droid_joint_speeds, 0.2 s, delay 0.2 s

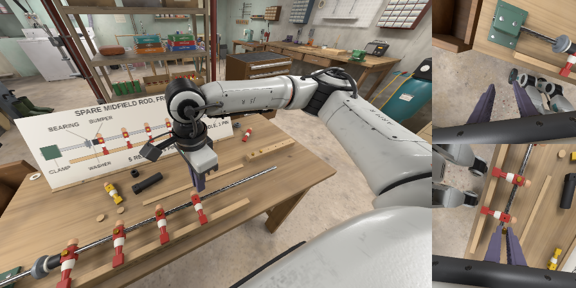R joints 94 30 -87 114 -84 94 -17, 378 -88 979, 0 -1 -100, 98 19 0, 11. L joints 104 104 -96 130 -82 103 56, 239 418 964, -12 -5 -99, 47 -88 -1, 42. Torso joints 370. Base. Head -25 42. Camera 146 -35 1346, 67 -31 -67, -42 -91 0

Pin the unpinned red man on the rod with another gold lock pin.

[-0.01, -0.01, 0.00, 0.00, -0.01, -0.01, -0.01, 1.00, 0.00, 0.00, 0.00, -0.01, 0.00, 0.00, -0.01, 0.67, 0.000, 0.000, 0.000, 0.00, 0.00, 0.00]
